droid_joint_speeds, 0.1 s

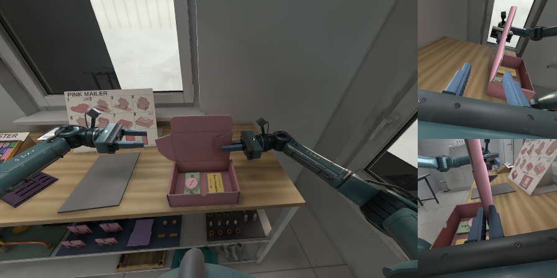R joints 49 44 -50 82 -37 62 -87, 514 -101 884, 2 100 -8, 100 -2 7, 7. L joints 61 52 -59 74 -29 69 -87, 546 194 918, 9 -98 -16, -100 -9 -5, 56. Torso joints 259. Base. Camera 117 -8 1204, 81 -7 -58, -9 -100 0

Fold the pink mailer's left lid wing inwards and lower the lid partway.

[0.00, 0.00, 0.00, -0.01, 0.00, 0.00, 0.00, 1.00, 0.06, -0.59, -0.01, -0.25, -0.04, -0.08, -0.06, 0.49, 0.000, 0.000, 0.000, 0.00]
